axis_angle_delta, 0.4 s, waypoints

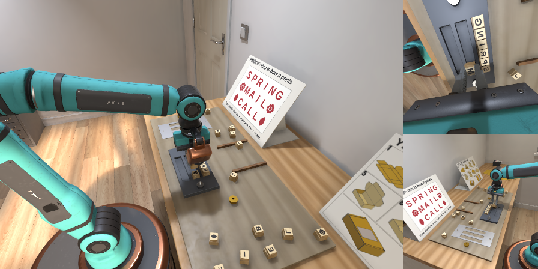R 432 64 901, 0 0 -100, 97 23 0, 19. Camera 424 -503 1419, 6 81 -58, 100 -9 -2

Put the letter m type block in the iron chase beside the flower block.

position: 0.0 0.1 -0.4; rotation: -0.30 0.10 0.95 0.4; gripper: 1.3
